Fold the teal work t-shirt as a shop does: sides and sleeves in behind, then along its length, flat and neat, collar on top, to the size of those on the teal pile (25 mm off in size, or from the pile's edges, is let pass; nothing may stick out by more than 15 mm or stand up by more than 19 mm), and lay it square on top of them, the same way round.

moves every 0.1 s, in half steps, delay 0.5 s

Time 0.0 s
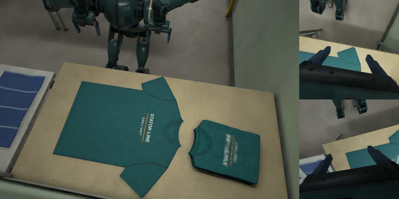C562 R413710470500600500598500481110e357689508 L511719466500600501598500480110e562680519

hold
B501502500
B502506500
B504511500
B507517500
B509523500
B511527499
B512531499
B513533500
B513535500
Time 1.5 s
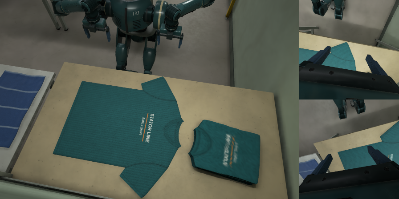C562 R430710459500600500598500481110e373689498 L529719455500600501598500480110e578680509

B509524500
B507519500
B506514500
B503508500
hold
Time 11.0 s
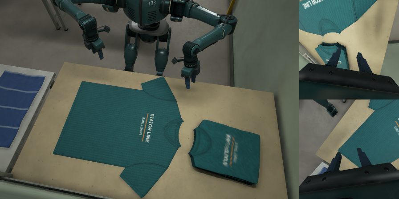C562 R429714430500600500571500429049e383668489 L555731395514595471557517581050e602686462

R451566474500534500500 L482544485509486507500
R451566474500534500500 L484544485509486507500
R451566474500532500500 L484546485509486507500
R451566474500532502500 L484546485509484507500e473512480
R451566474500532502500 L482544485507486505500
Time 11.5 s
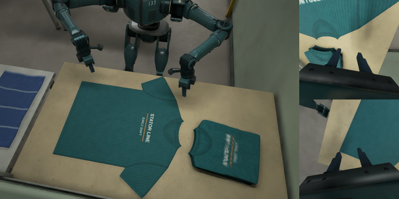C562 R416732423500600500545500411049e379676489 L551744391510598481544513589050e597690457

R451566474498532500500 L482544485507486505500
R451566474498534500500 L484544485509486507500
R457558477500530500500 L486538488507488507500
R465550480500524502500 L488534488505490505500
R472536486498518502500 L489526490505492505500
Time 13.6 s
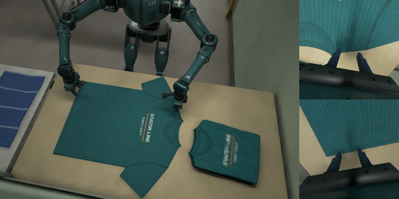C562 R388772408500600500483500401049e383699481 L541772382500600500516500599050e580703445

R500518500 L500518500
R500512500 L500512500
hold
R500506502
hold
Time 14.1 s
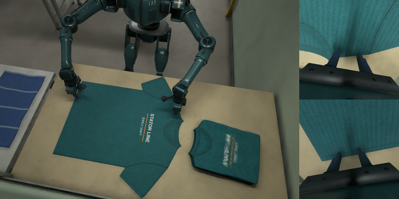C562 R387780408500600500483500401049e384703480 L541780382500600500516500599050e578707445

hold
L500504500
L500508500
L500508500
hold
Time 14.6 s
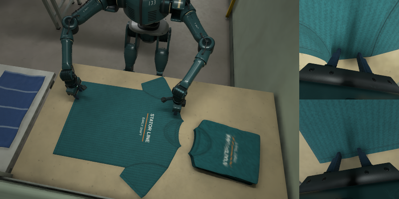C562 R387782408500600500483500401049e385704480 L541783382500600500516500599050e577708445

hold
R502506500500500500490 L500506500500500500490
R500504500500500500490 L500504500500500500490
R500504500502500500490 L500504500500500500490
R500504502502500500490 L500504500500500500490
R500504502500500500490 L500504500500500500490
R500504502500500500490 L500504500500500500490
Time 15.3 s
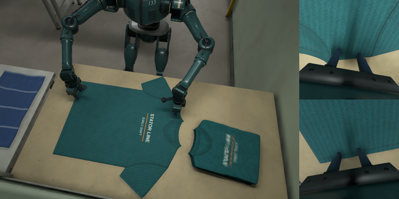C562 R387782408500600500483500401049e385704480 L541783382500600499516500599050e577708445

R500504500500500500490 L502504500500500500490
R500504500502500500490 L502504500500500500490
R500504502502500500490 L502504500500500498492
R500504502500500500494 L500504500500500498495
R500504502500500500495
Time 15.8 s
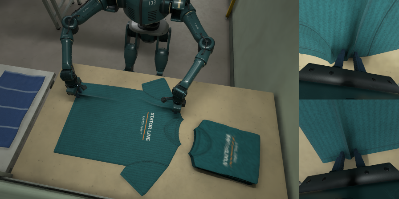C562 R387782408500600500483500401029e385704480 L540783382500600499516501599026e577708445

hold
hold
R498494500 L502494500
R498482502500500500490 L502482500500500500500
R500462502498500500500 L500464502498500502500
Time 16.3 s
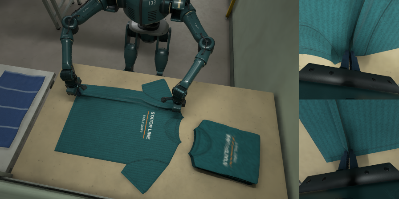C562 R387782408500600500483500401004e385704480 L540783382500600499517501599005e577708445

R499448504e484464512 L499450504
R497438506496500501500 L501438504498500500500
R497434506 L499434504496500499500
R498430510496500501500 L499430508494500501500e523464510
R498432512494500501500 L498432510493500503500
R498434516492500501500 L500434514491500503500
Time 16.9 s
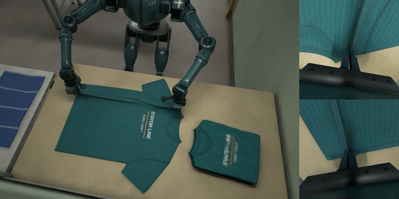C562 R387778408500600499484499401004e383702481 L540779382500600498517502599004e579706445

R499436520492502501500 L499436520492500501500
R500434526492502501500 L500434524492500501500
R499436530492500501500 L500436526492500501500
R499436532491500503500 L499438530492500501500
R499436534491500503500 L499438532491500503500
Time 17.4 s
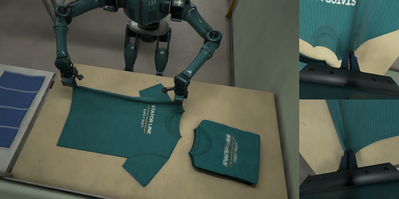C562 R387760410499600494484494401004e377691487 L540761384499600494517507598004e585698448

R500436536492500501500 L501438535491502503500
R500438536492500501500 L499436534492502501500e523474524
R499438536492502501500e485480546 L499438534492500501500
R499438536492502501500 L499438534492500501500
R501438535491500503500 L499438534491500503500
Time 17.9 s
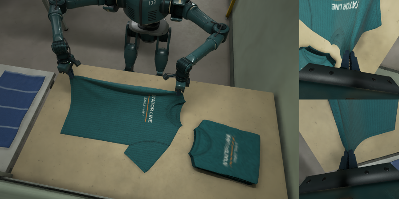C562 R386742418497599486483486402004e370683499 L540744391497599485517515597004e593691453

R501440535490500502500 L499440532491500503500
R499440534490500502500 L501440531492500501500
R499440534490500502500 L501440533492500501500
R500440536490502500500 L499440534490500502500
R500440538490502500500 L499440534490500502500
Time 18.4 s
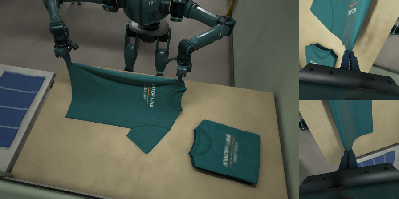C562 R386725428496597478483477404004e365679512 L540726400496597477517524596004e599685460

R500440538491500503500 L501440535490500502500
R500440536491500503500 L500440536490502500500
R502440537490500502500e497494532 L500442536490502500500e507478517
R502442539490500502500e497494532 L500442536490500502500
R502442541490500500500 L502442537491500503500
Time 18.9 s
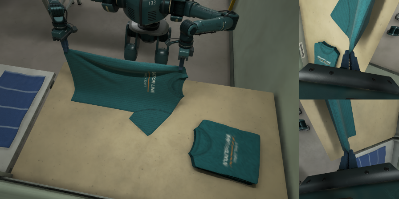C562 R386709437494595468483467407004e362678522 L540710409494594468517533593004e603682465

R500442538490502500500 L500440536492500501500
R500442538490502502500 L500442536490500500500
R502442541490500502500 L500442538490500502500
R502440541490500502500 L502442539490500502500
R500442540490500502500 L500442538490500500500
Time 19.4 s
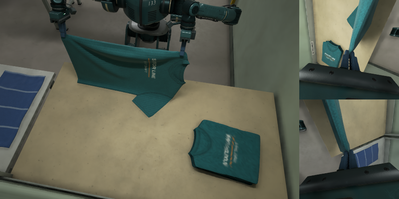C562 R387692448492591459484458411004e361677531 L540694419492590458517543589004e606677470

R500442540490502502500 L500442536488500500500
R502442541488502502500 L502442539488502502500e500470524
R504442541488500502500 L504442539490500502500e503466531
R504444541490500502500 L504442539490500502500e498470524
R500450536492500501500 L500448536490500500500
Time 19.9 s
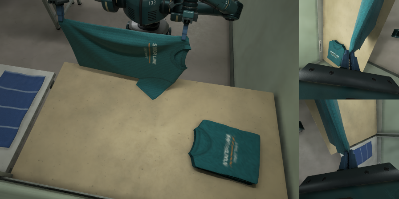C562 R387676459490586450484449415004e361676536 L540678429490586450516551584004e606672472

R501456531492500501500e506486513 L501456531492500501500
R502466525492500501500 L501468522494500501500
R501476518494500501500 L502478516496500501500
R499488508 L501488508
L500496502498500500500
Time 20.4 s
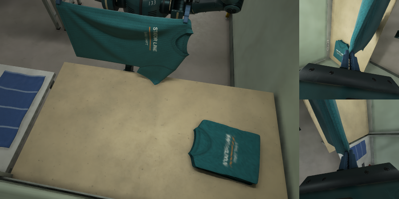C562 R388661471488580441485440421004e361674540 L541662440488580441516560578004e606664478

hold
hold
hold
hold
hold
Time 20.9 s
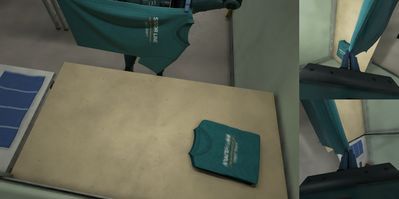C562 R388653477488577437485436425004e362672542 L541654446487577437515564575004e605661480

hold
hold
hold
hold
hold
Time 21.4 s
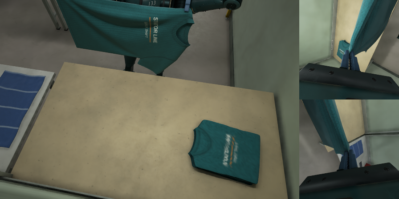C562 R388653477488577437485436425004e362672542 L541654446487576436515565575004e605661480

hold
hold
hold
hold
hold
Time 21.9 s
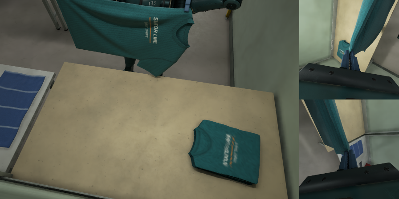C562 R388653477488577437485436425004e362672542 L541654446487576437515565575004e605661480

hold
hold
hold
hold
hold
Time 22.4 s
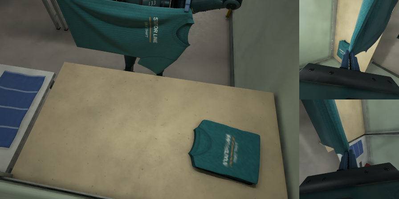C562 R388653477488577437485436425004e362672542 L541654446487576437515565575004e605661480

hold
hold
hold
hold
hold
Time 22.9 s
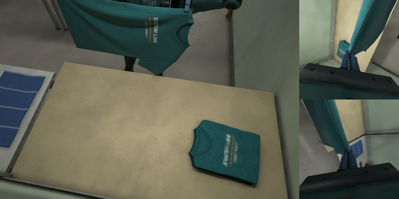C562 R388653477488577437485436425004e362672542 L541654446487576437515565575004e605661480

hold
hold
hold
R501494508494502501500 L505496507496500501500
R500490516490502502500 L508490515490500502500
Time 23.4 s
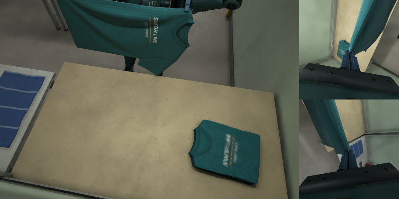C562 R388653477488577437485436425004e362672542 L541654446487576437515565575004e605661480

R499488522487500504500 L509486520488500502500
R499488522487500504500 L509488520488500502500
R497488520488500502500 L509490518488500502500
R497488518490500502500 L510490516490500502500
R498492512494500501500 L507492509494500501500
hold
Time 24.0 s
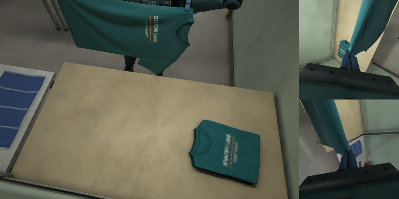C562 R388652478487574434485433427004e362673543 L542653447487574434515567572004e606661481

L500500500
hold
R500500500
hold
hold
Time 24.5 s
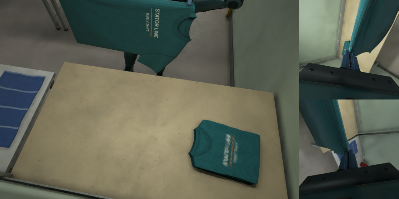C562 R388649483485567427487426434004e361676546 L544650452485567427513575565004e608663484

hold
hold
hold
hold
hold
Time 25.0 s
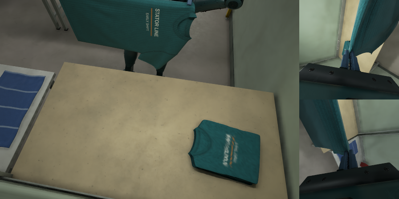C562 R388649483486567427487426434004e361676546 L544650452485567427513575565004e608663484

hold
hold
hold
hold
hold
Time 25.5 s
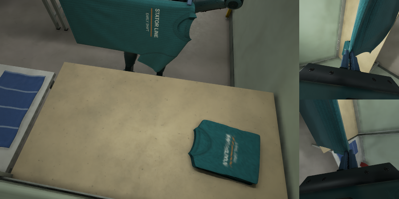C562 R388649483486567427487426434004e361676545 L544650452485567427513574565004e608663484

hold
hold
hold
hold
R500508500 L500508498
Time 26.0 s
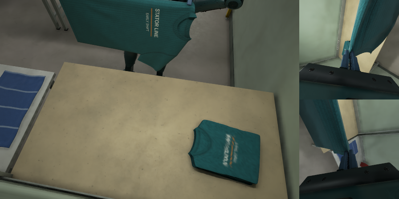C562 R388649483486567427487426434004e361676545 L544650452485567427513574565004e608663483

R500520498502500500500 L500518498502500498500
R499532496506500499500 L501532496506500499500
R497540493508500499500 L499542494508498499500
R497548491509500497500 L498548490510498498500
R498552488510500498500 L498552486510500498500e510518502
R496552483510500498500 L499552482510500498500
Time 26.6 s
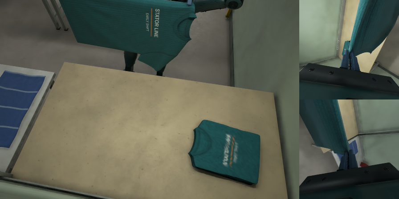C562 R388650483486567427487426434004e361676546 L544651451485567427513574565004e608663483

R495550479510500500500 L497550479509500497500
R494548473508500499500 L494548473509500497500
R493544469508500499500 L493546467509500497500
R491544464508500499500 L494542463508500499500
R492542462506500499500 L494542461506500499500
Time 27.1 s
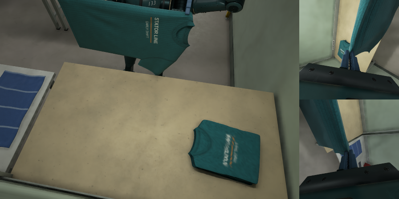C562 R387661481487573433486431429004e360682547 L543662449487573433514569571004e610668483

R492540460506500499500 L494542461506500499500
R492540460508500499500 L494540461509500497500
R492540462508500499500 L494540461509500497500
R492540462506502499500 L492538460506500499500
R492538462506502499500 L492538460506500499500e497504491
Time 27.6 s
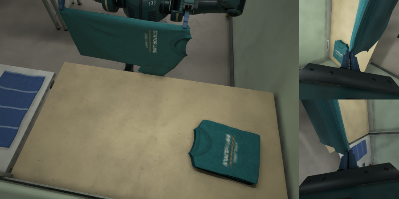C562 R386674473488579439485438423004e359686546 L542675441488578439515562577004e611672480

R492536460506500499500 L494538461506500499500
R492536460506500499500 L494536459504500499500
R490538458506500499500 L492536458506500499500
R490536458506500499500 L492536458506500499500
R490536460506500499500 L492536458504500499500
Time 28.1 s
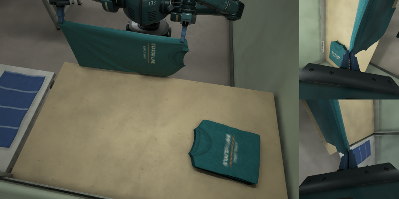C562 R384685462489583445484444419004e358686543 L540687430489583445516556581004e610676476

R492536460506500499500 L492536458505500497500
R492536458506500499500 L492534458507500497500
R490536458506500499500 L492536458506500499500
R490536460506500499500 L492536458506500499500
R492536460504500499500 L494536459506500499500
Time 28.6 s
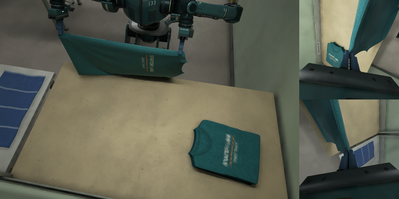C562 R381696450490586451483450415004e359685538 L537697419490586450517551585004e608677472

R492538460504500499500e507488471 L492536458504500499500
R492536460506500501500 L492536460504500499500
R490536460506500501500 L492536460504500499500
R490538460506500499500 L494538459504500499500
R492536460504502499500 L494536459504500499500
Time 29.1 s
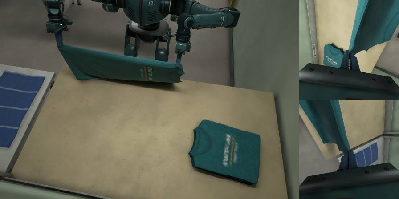C562 R379706439492589456483455412003e359683530 L535707408491589456518545588004e603679466

R492536460504502499500 L492536458506500499500
R492536460504500499500 L492536460506500499500e473502478
R491534464504500499500 L493534465504500499500
R492528471504500501500 L495526469502500498500
R493520477504500501500 L497520477
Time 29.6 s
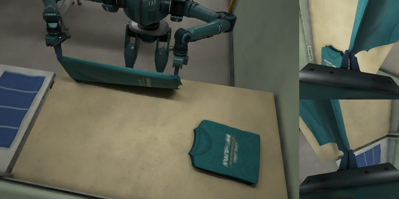C562 R377716428492592461482460410003e361681521 L533717396492591460518540590004e598681460

R496514483 L498514484502500500500
L499506492
hold
hold
hold
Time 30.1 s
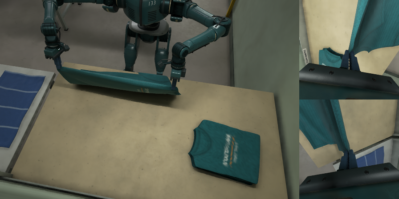C562 R375726418493594465482465408003e364682511 L531727386493593465519535592004e591683454

R498500500
hold
R500500500
hold
hold
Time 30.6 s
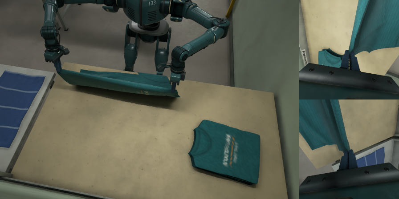C562 R374728416493594466481465408003e365682509 L530729384493594466519535592004e590684453

hold
hold
hold
R500500502
R501500504 L503500505 B502499500
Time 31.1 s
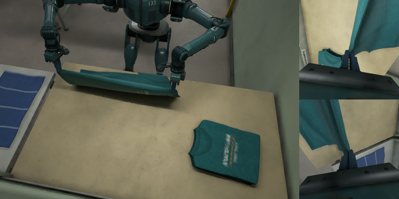C562 R374728416493594466481465408003e365682509 L530729384493594466519535592004e590684453

R503498507 L505500507 B504499500
R503500509 L505500507 B505498500
R504500511 L506500511 B506498500
R506500515 L508498515 B507498500
R508500515 L508500515 B508498500
R510500516 L510500516 B509497500
R509500520 L511500518 B510497500
R511500522 L511500520 B511496500
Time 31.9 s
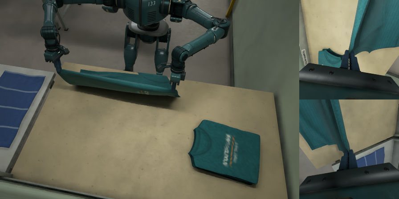C562 R374728416493594466482465408003e364682509 L530729384493594466519535592004e590684452

R513498522 L513500522 B512496500
R512498524 L514498524 B513496500
R512500526 L514500526 B514496500
R514500526e495496519 L514500526 B515496500
R514500526 L514500526 B515496500
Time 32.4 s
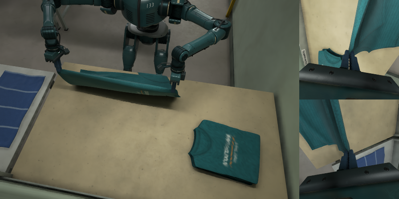C562 R374728416493594466481465408003e360683508 L530729384493594466519535592004e592684451

R514500528 L516500527 B515495500
R514500530 L518500529 B516495500
R514500528 L516500531 B516495500
R516500529 L516502529 B516495500
R518500531 L518500529 B516495500
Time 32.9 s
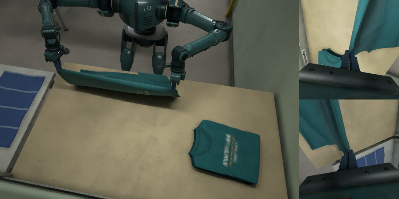C562 R374727416493594466482465408003e355683506 L530729384493594466519535592004e594685448

R516500531 L516498529 B516495500
R514500528 L516500529 B515496500
R514500526 L516500529 B515496500
R516498527 L516500529 B515495500
R514500526 L514500526 B515495500
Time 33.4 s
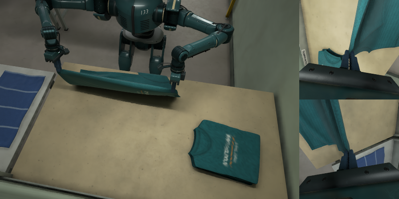C562 R374727416493594466481465408003e349685504 L530729384493594466519535592004e595687446

R512500526 L512500524 B514496500
R512500524 L514500524 B513496500
R513500522 L515500522 B512496500
R509500522 L511500522 B511497500
R509500520 L509500518 B510497500
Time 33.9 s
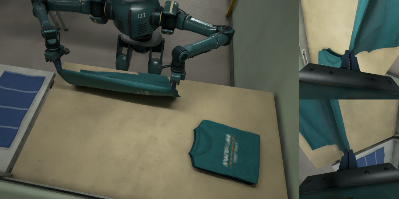C562 R375727416493594466482465408003e344686501 L531729385493594466519535592004e596688445

R509498518 L511500518 B510497500
R508498515 L510500516 B509497500
R506500513 L506500513 B507498500
R506500511 L506500511 B505499500
R505500509 L507498509 B504499500
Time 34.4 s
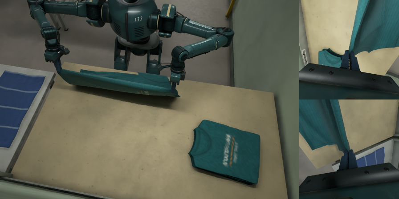C562 R374728416493594466482465408003e340688499 L530729384493594466519535592004e596690444

R503500507 B504499500
L502500502
hold
hold
hold
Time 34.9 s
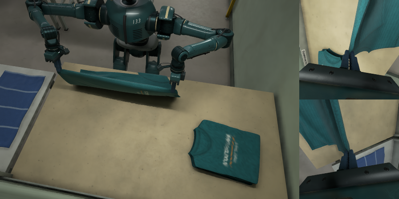C562 R374728416493594466482465408003e337689497 L530729384493594466519535592004e596692443

hold
L500500500
hold
hold
hold
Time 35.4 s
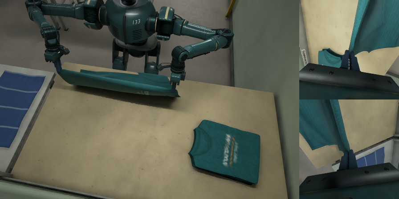C562 R374727416493594466481465408003e337689496 L531729384493594466519535592004e596692443

hold
hold
hold
hold
hold
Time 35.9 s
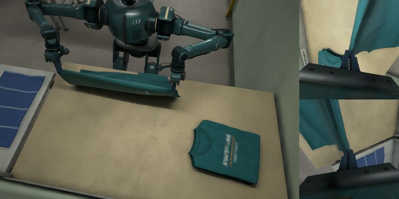C562 R374728416493594466481466408003e337689496 L530729384493594466519535592004e596692443

R499504494 L499504494
R498508488 L498508488
R495514479 L497514479502500500500
R494518473502500500500 L496520473
R493524469 L495524467502500498500
R491526464502500498500 L494526463502500498500
R492528462502500498500 L492526462502500498500
R492528462504500501500 L494528463502500498500
R492528462 L494528461502500498500
R492526462502500500500 L494528461502500500500
